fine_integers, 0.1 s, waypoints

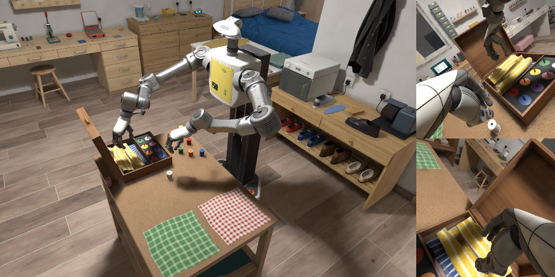R 730 -2 158, -14 -6 -99, 91 39 -16, 46, tips 14 20 134, 25 82 135, 7 82 135, -11 83 131. L 547 183 167, 14 -15 -98, -95 26 -17, 4, tips 17 -40 134, 24 -60 135, 7 -61 135, -11 -61 132. Base. Camera 1041 1199 1054, -46 -66 -59, -83 56 2
72981,-202,15752,-16802,-25443,2046,4585,1354,1987,13400,2473,8212,13527,674,8170,13517,-1110,8285,13113,54741,18297,16700,-18778,24739,-3140,446,1680,-4002,13427,2445,-6029,13520,658,-6107,13522,-1148,-6120,13162,0,0,0

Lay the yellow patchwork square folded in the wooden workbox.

73249,-487,15358,-17663,-25235,1418,3868,1423,2397,13401,2474,7864,13525,677,7828,13519,-1111,7806,13112,54719,18309,16776,-18707,24830,-3100,454,1669,-3997,13402,2446,-6046,13526,657,-6197,13457,-1150,-6125,13166,-42,47,-3
